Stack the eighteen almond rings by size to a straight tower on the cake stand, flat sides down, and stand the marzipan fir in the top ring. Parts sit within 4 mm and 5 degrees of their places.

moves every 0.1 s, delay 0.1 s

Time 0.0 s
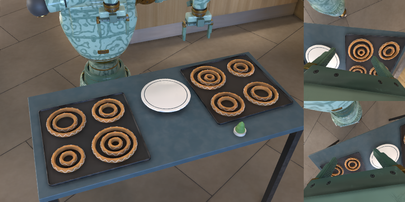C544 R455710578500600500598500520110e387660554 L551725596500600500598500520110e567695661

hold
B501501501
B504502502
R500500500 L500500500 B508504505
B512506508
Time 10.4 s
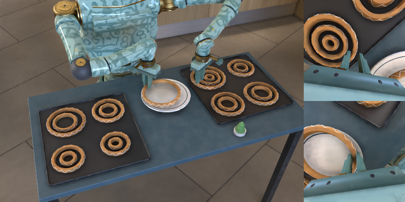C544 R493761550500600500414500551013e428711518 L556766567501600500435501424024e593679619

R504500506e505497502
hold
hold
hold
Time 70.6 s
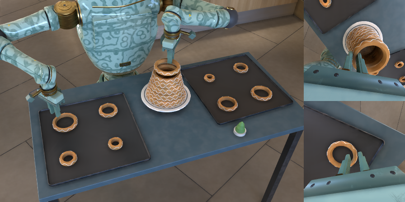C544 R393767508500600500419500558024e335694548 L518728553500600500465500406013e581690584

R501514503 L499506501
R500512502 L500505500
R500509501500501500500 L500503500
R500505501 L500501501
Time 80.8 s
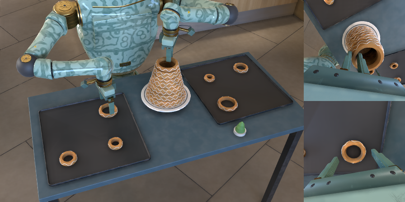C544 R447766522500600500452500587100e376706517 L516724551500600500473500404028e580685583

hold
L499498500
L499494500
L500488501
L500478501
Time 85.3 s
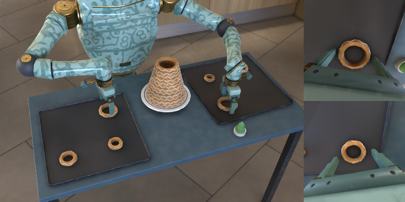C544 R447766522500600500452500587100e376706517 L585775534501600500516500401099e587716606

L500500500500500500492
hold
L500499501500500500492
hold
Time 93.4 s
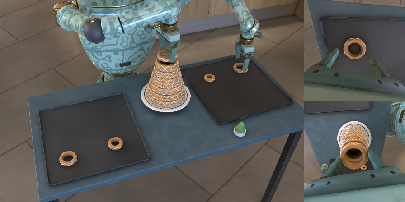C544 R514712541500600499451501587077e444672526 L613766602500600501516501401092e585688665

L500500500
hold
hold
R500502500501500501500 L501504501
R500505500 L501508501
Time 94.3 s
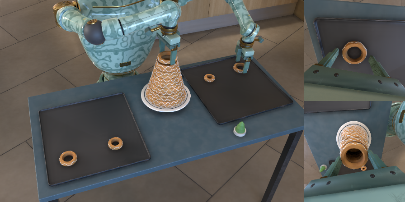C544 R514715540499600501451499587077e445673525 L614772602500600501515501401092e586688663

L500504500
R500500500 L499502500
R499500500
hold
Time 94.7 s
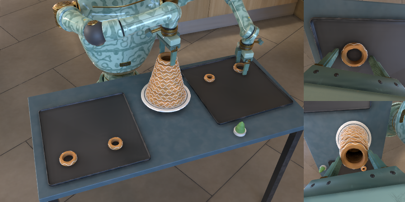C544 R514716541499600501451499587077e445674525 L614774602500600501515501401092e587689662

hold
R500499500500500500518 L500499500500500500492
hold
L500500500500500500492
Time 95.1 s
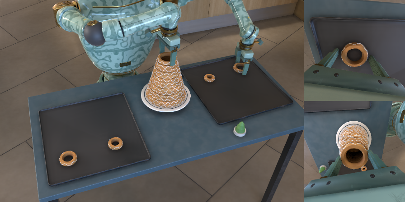C544 R514716540499600501451499587077e445674525 L614774603500600501515501401084e587688662

R499500501
L500500500500500500492
hold
R500498500 L500499500
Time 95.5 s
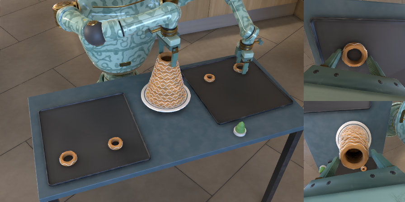C544 R514716541499600501451499587095e445674525 L614774602500600501515501401075e587689662

R500493500 L499494501
R499487500 L499486501500500500492
R493483496 L497476499
R485484489 L493468496
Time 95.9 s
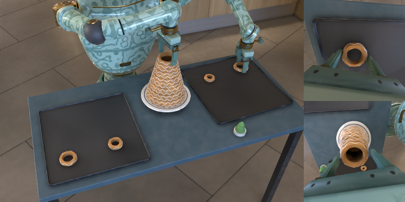C544 R514713540499600501451499587095e444672526 L614772603500600501515501401074e586688663

R473492477 L486461493e496499507
R463501467500500500492 L480456489e497500506
R459508463e458509479 L474456485
R458511463500500500494 L470458483
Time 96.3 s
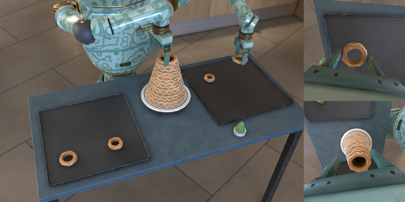C544 R503710531499600501451499587090e433670520 L609755599501600500515500401074e584687667

R459514464 L467461481
R460515464 L465463480
R460517465 L463466479
R460518465 L462469478
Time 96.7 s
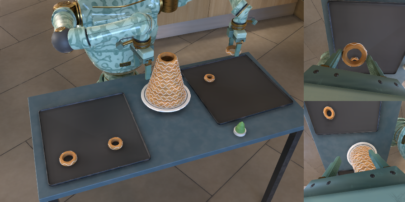C544 R486716515500600501451499587084e415675513 L595738591501600500516500401074e586686663

R460519465 L461471477
R460519466 L460473476
R461520466499500500500 L459475475
R462521466 L458477475
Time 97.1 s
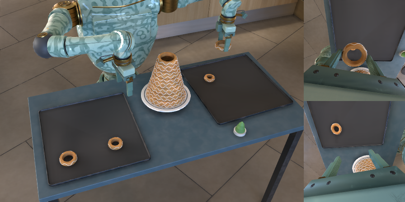C544 R468724500500600502451498587084e398680511 L579725581501600500516500401074e591687651

R462522466 L457479474e507499445
R462523467 L456480474e503490446
R462524467 L455482474e499480450
R462525467 L455484474e494475451
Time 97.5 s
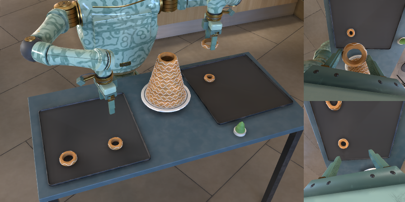C544 R451734485500600501451499587084e385684513 L560716570500600500516500401074e594686628

R463526467 L455486474500500500500e490477450
R464527468 L455488473e486481449
R465528469 L455491473
R465529469 L454493473
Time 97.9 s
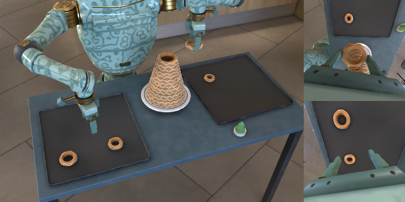C544 R435746471499600501451498587084e378690514 L541710558501600500516500401074e590676606

R467530471 L455496473
R471530473 L458498475
R478526478498500500500 L465500479
R484521485 L472501483
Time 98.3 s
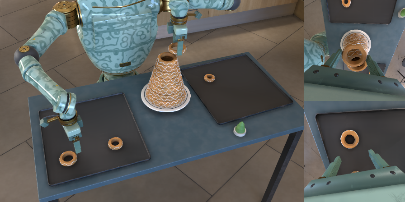C544 R420759458499600502451498587084e378696515 L522708547501600501516500401074e580671586

R491514491 L482501489
R496508495 L490501495
R499503499 L496500498
hold
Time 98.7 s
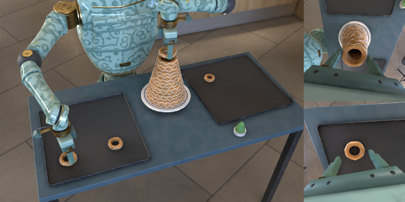C544 R415766453499600500451499587084e379700515 L513709541500600500516500401074e574670579

hold
hold
R499504500 L501502501
R498509501500501499500 L501505500500500499500
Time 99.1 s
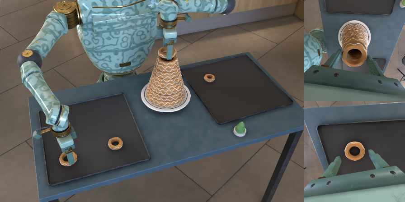C544 R415766453499600500451500587084e379700515 L513709541500600500516500401074e573670579

R498512501 L501507500
R498513501 L500506500
R500510501 L501504501
R500508501 L500503501
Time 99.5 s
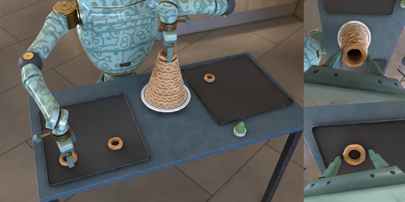C544 R414772453500600500451500587084e379702515 L514712541501600500516500401074e574671578

R500505500 L500502501
R500502500499500500500
hold
hold
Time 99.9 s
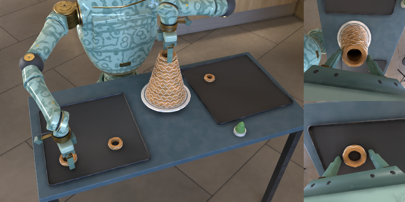C544 R414774453500600500451500587084e380704515 L514712541501600500516500401074e574672578

hold
R500499500500500500492 L500500500501500500514
hold
R500499501500500500492
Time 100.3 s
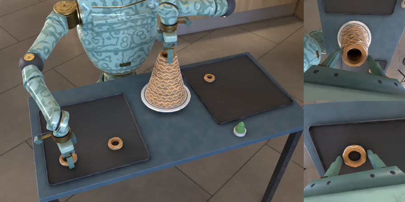C544 R414774453500600499451500587076e380704515 L514713541501600501516501401088e574672578

hold
R499500501500500500492
hold
R500500500500500500492
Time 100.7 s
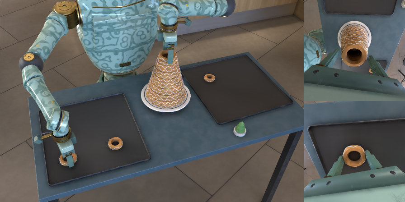C544 R414774453500600499451500587064e379704515 L514713541501600501516501401088e574672578

hold
R500496500 L499496501
R500491500 L499490501
R501481502500500500492 L500481501e498489502
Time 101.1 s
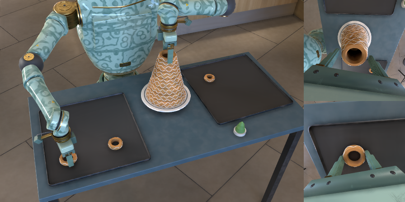C544 R414773453500600500451500587062e379703515 L514711541501600501516501401088e574672578

R504472505 L500472501e496482503
R509464510 L509474508e504484511
R516458515 L526486520
R522455520 L538502527500500500492
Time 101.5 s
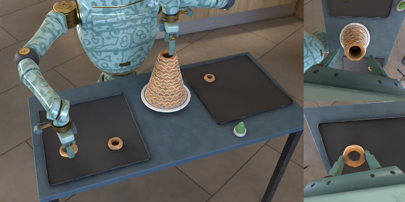C544 R417760456500600499451501587061e377698515 L516702543501600501516501401088e573665581

R526457524 L541516529
R528460526 L538526528500500500492
R530463528 L535531526
R532465529 L534534524501500499497
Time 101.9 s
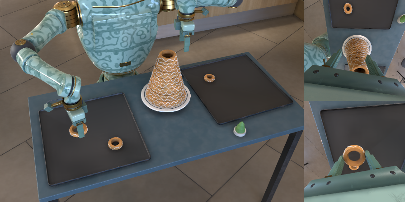C544 R429742466500600499452501587061e375689515 L533709555500600500516500401071e586672597

R533467530 L533536523
R534469531 L531537523500500500500
R535470532 L530538522
R536471532 L529539521
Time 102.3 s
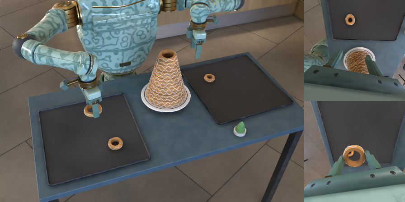C544 R443729479500600499452501588061e379682514 L548725565500600500516500401068e593685616

R536474532 L528540520
R537477533 L527541519
R537478533 L526541518
R537479534 L524542517
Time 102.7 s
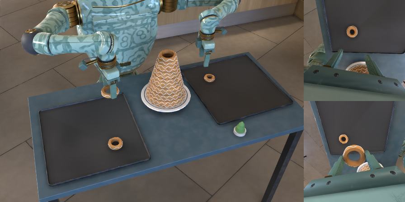C544 R459718492500600499452501588061e389676513 L560744573501600501516501401068e594691635

R538480535 L522542516
R539483535 L518538513
R539484534 L513531509
R539487534 L508522506
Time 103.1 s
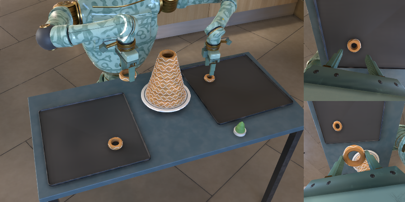C544 R476709507500600499452501588061e404671513 L569761580501600501515501401068e593692646

R539489535 L505512503
R539490536 L502506502
R540492536
R540495535
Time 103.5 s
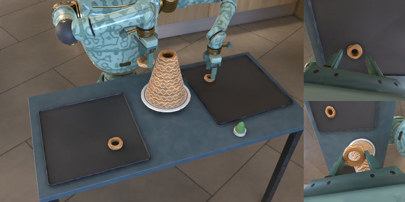C544 R493705523500600499452500588061e421667516 L571767581501600501515501401068e592692647

R538497534
R534499530e537502517
R527500524
R519500517
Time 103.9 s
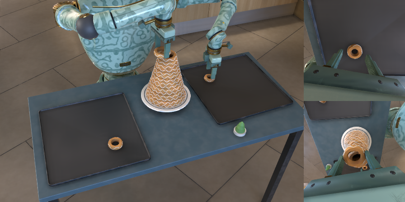C544 R509704536500600500452500587061e439666524 L571766581501600501515501401068e592692647

R511500510
R505500505
hold
hold
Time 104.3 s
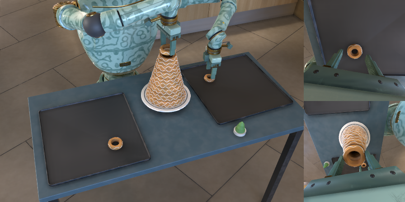C544 R514704540501600499452501587061e445667528 L571766581501600501515501401068e592692647

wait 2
R499503500
R499505500
R499506501
R499507501
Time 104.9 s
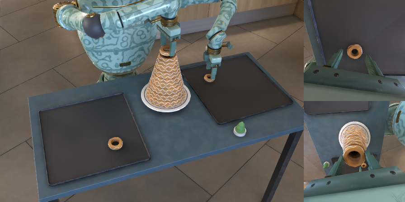C544 R514705540501600500452501587061e444668527 L571766581501600501515501401068e592692647

R499506501
R500504500
hold
R500500501500500500519
